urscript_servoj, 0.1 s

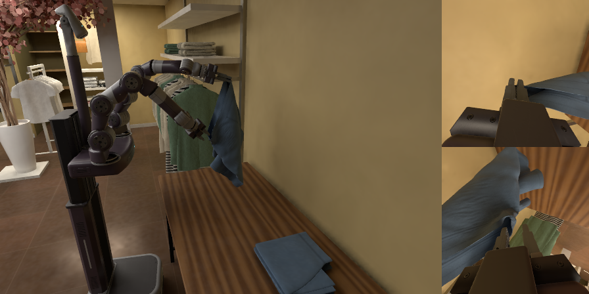R joints -4 10 33 94 91 32 0, 551 -36 419, 54 57 -62, -74 -4 -67, 30. L joints -26 31 -2 60 -50 28 -37, 688 -33 720, 95 -7 -29, -29 2 -96, 6. Torso joints 866. Base. Camera 414 -1397 877, 15 92 -36, 99 -17 -1
servoj([-0.0703, 0.1790, 0.5801, 1.6475, 1.5906, 0.5585, -0.0067]) # right
rq_move(173) # right
servoj([-0.4601, 0.5407, -0.0305, 1.0443, -0.8707, 0.4856, -0.6440]) # left
rq_move(238) # left
set_torso([0.866])
set_base([0.000, 0.000, 0.0000])

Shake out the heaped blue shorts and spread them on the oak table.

servoj([-0.0872, 0.2081, 0.5900, 1.6146, 1.6156, 0.5478, -0.0205]) # right
servoj([-0.4605, 0.5394, -0.0302, 1.0452, -0.8735, 0.4853, -0.6438]) # left
rq_move(241) # left
